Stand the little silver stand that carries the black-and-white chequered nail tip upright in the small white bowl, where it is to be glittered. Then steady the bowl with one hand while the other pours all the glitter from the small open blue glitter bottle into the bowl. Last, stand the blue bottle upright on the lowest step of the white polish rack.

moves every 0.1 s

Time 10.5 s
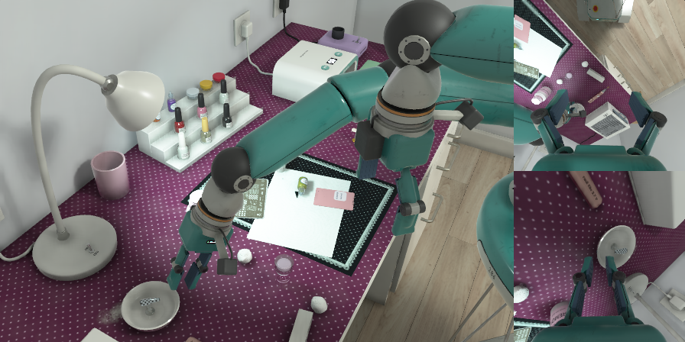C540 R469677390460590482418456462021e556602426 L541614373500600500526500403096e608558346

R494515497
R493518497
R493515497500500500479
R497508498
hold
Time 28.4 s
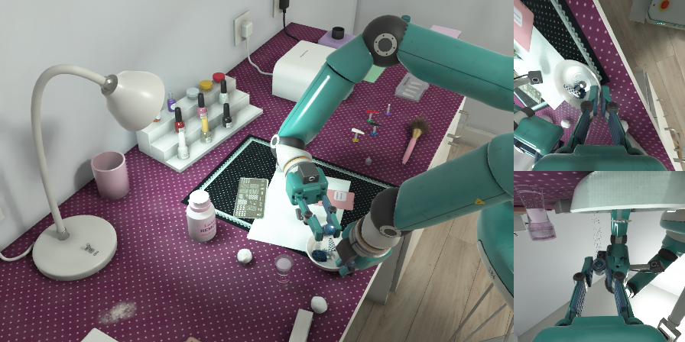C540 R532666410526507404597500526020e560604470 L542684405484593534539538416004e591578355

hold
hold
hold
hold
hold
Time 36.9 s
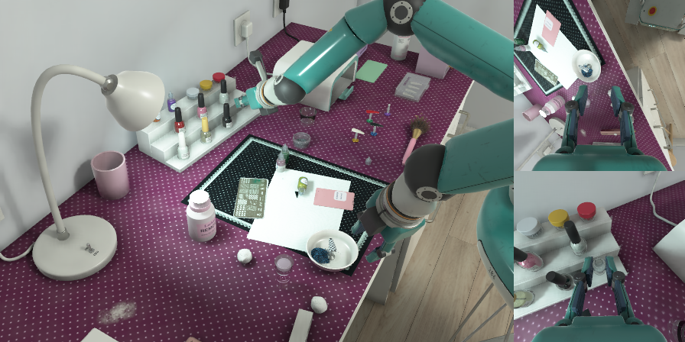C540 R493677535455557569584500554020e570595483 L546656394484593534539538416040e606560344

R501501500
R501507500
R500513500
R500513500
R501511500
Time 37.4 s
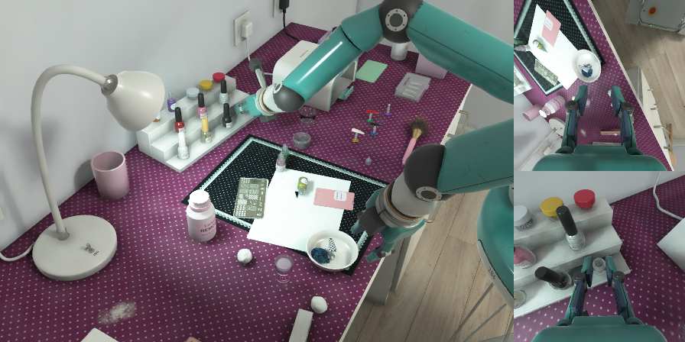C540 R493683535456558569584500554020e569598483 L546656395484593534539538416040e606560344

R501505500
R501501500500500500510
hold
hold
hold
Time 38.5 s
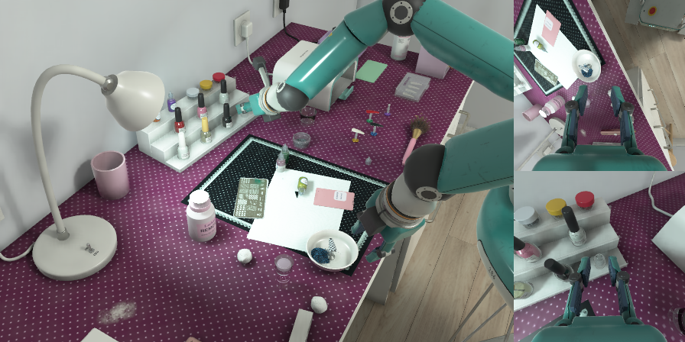C540 R495678530458559569586501552030e570592481 L546656395484593534539538416040e606560344

R516473461488519501500
R519475453484526500495
R520477448481529500500
R521480446481529500500
R521483446481529500500
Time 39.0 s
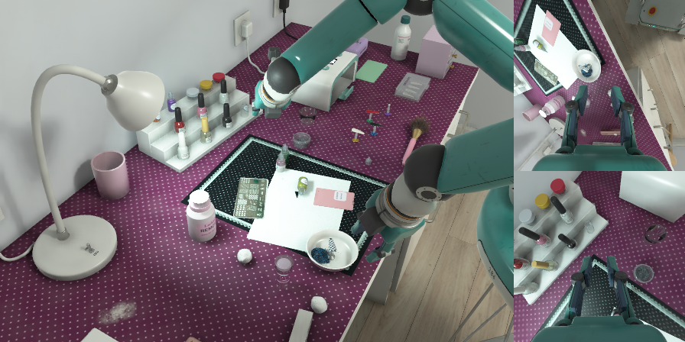C540 R506666505487578562599511507025e572578469 L546656395484593534539538416040e606560344

R520486446480530500497
R520489446480530500500
R520493446480530500500
R520497445480530500500
R519500445481529500500
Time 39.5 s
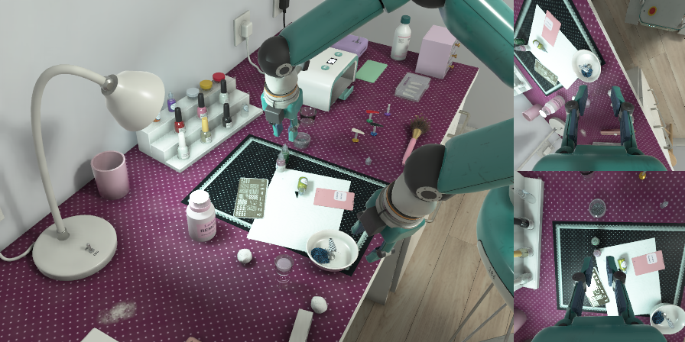C540 R517661475513595529587503451022e573572463 L546656395484593534539538416040e606560344

R519505445481529500500
R519510445480530500500
R519514445480530500500
R518517447481529500500
R516519451482527500500
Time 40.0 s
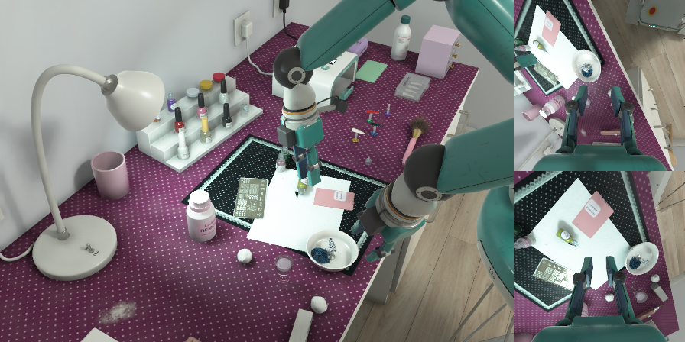C540 R528668446517598486549479416022e576569463 L546656395484593534539538416040e606560344

R514518457484524501500
R510513468488518501500
R507508480492512500500
R503503490495506500500
hold
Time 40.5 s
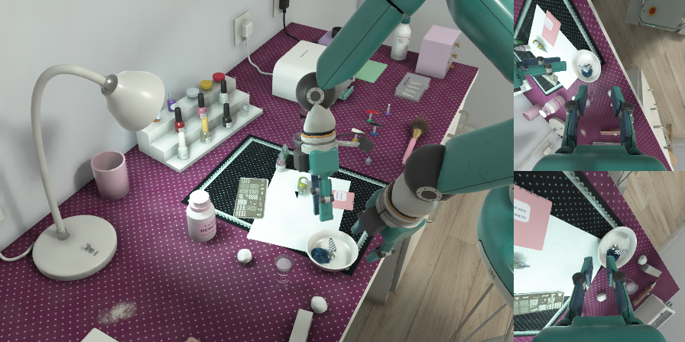C540 R533674431510593464524463410022e576569464 L546656395484593534539538416040e606560344

R500499500
hold
hold
hold
R501505498
R502511495
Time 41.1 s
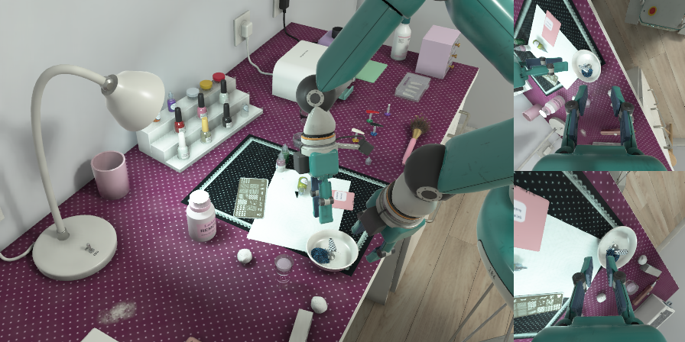C540 R533676430510593464524462411022e576570464 L547656395484593534539538416040e606560344

R503515494
R503516493
R502514494
R502510495500500500477
R502505498
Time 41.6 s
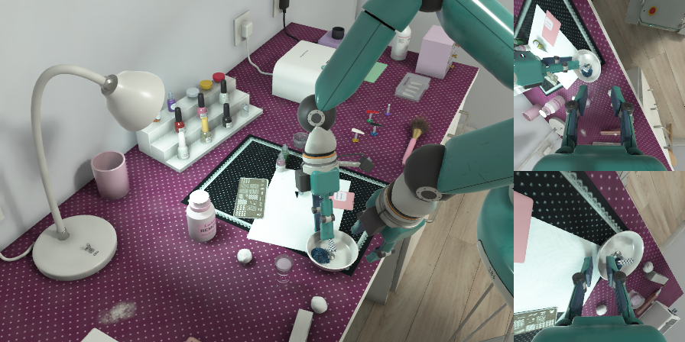C540 R534684427510593464524462411022e572574463 L546656395484593534539538416040e606560344

hold
hold
R500498500
hold
hold
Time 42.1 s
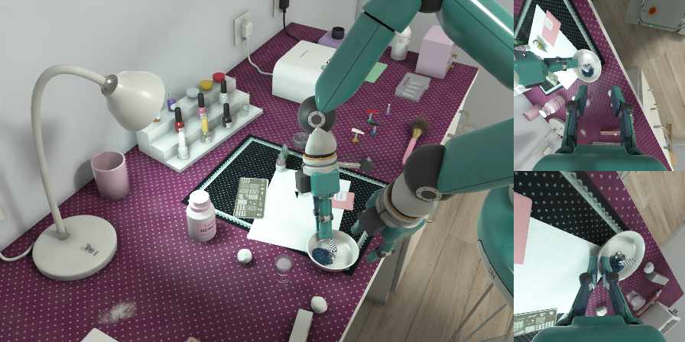C540 R534684427510593464524462411006e571575463 L546656395484593534539538416040e606560344

hold
R500497500
R500489500
R500479500500501501500
R497468498500503500500
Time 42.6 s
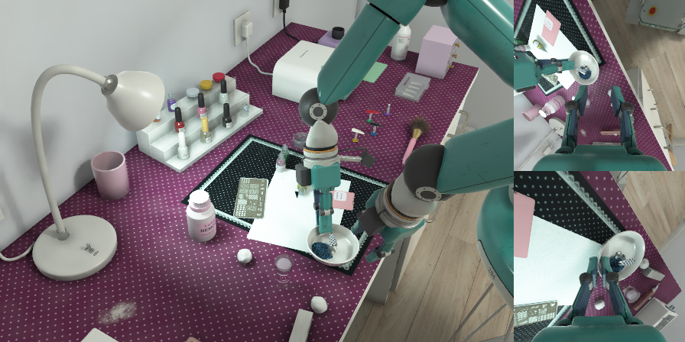C540 R534680427509593464524463410005e574572463 L546656395484593534539538416040e606560344

R491461494500506500500
R477463487500514500500
R464470479499522500500
R453477473499529500500
R447483471500533500500
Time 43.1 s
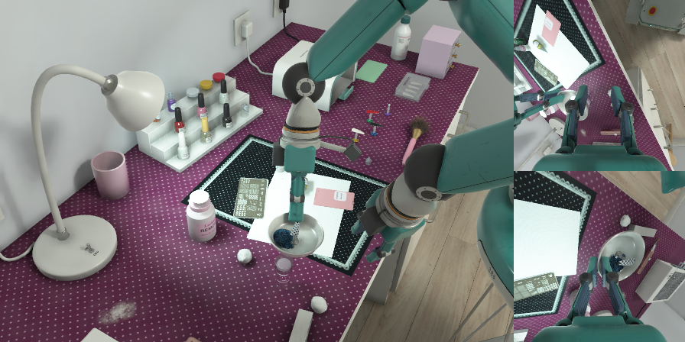C540 R515662416495593463487463408005e576567457 L546656395484593534539538416040e606560344

R445489470500534500500
R445494469499534501500
R445501469499535501500
R445507470500535501500
R447512471500533501500
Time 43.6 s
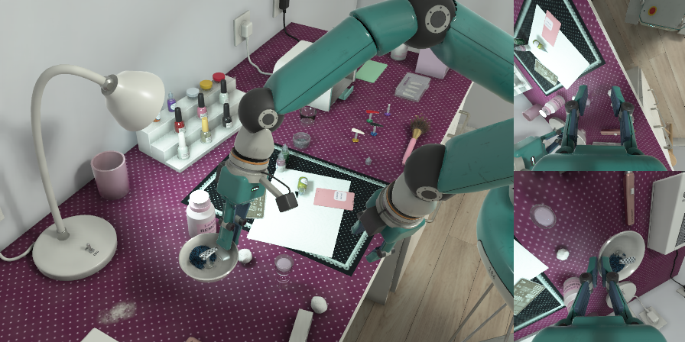C540 R485663399475593474434464434005e564580441 L546656395484593534539538416040e606560344

R450516473500531502500
R460524478500525502500
R471530484500518502500
R484533492500510501500
R494532498500504501500
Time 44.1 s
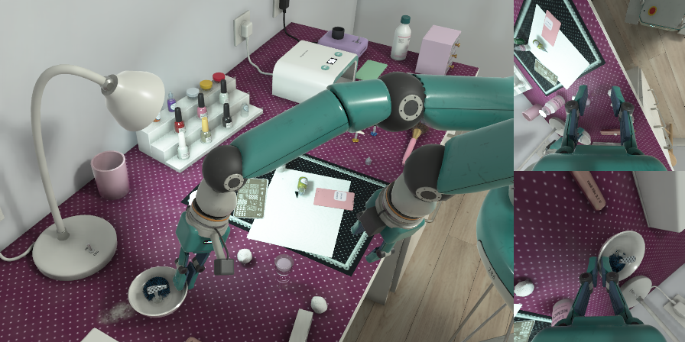C540 R469678390467593484416463461005e555607423 L546656394484593534539538416040e606560344

R499526501
R500516501
R501507500
R501501500500500500515
R501499500500500500500
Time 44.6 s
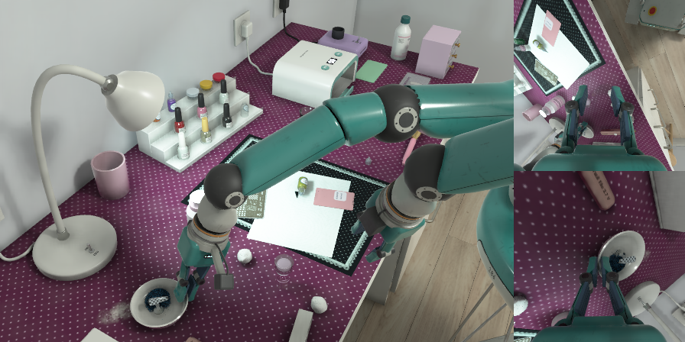C540 R469685390466593484416463461005e554612423 L546656395484593534539538416040e606560344

hold
hold
hold
hold
hold
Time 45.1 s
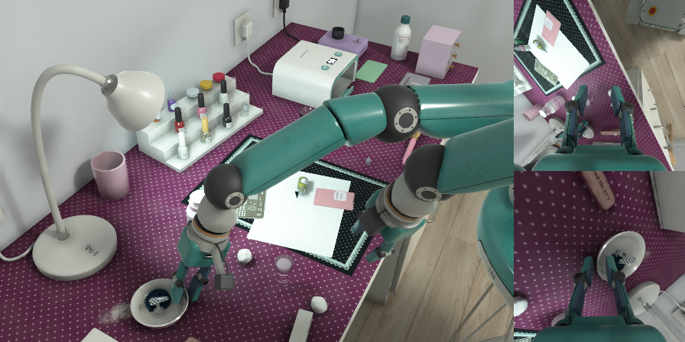C540 R469685390466593484416463461021e554612423 L546656395484593534539538416040e606560344

hold
R504490502
R507481504500500500506
R511468505
R515461506500500500515
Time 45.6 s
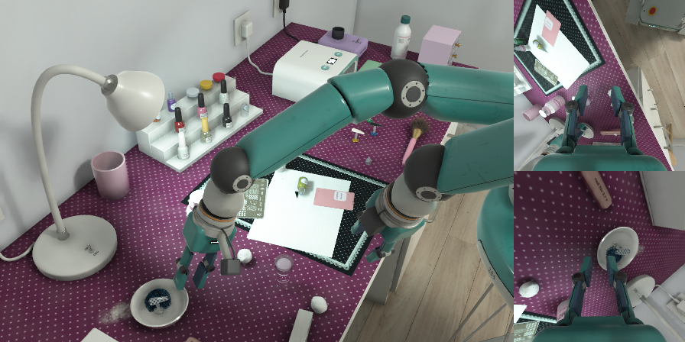C540 R473675392466593484416462461029e556602426 L546656395484593534539538416040e606560344

R516458507
R515461507500500500505
R511469505
R508480503
R504490501
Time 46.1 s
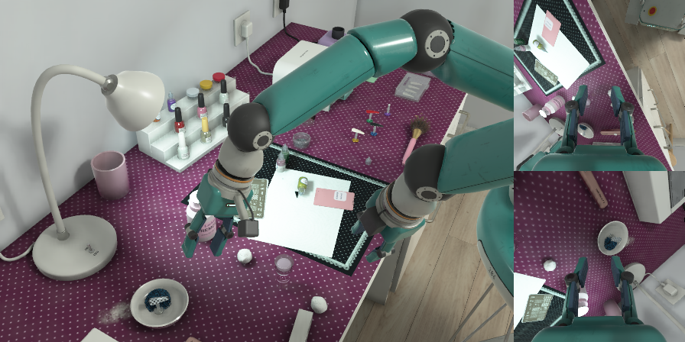C540 R479659394465593484416462461040e562585431 L546656395484593534539538416040e606560344

hold
hold
hold
hold
hold
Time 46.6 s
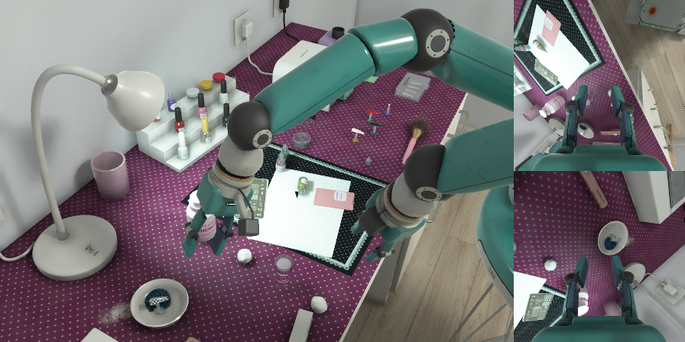C540 R479659394466593484416462461040e562585431 L546656395484593534539538416040e606560344

hold
hold
hold
hold
hold
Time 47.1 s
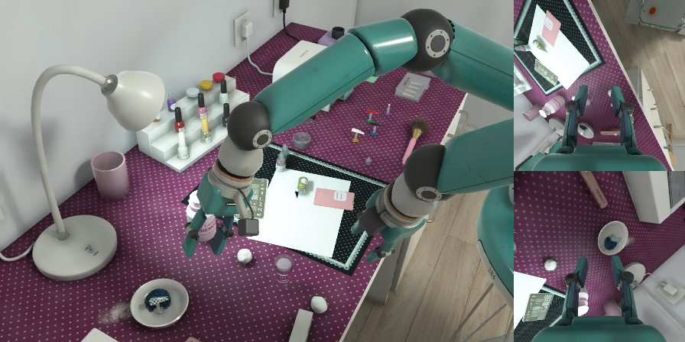C540 R479659394466593484416462461040e562585431 L546656395484593534539538416040e606560344

done
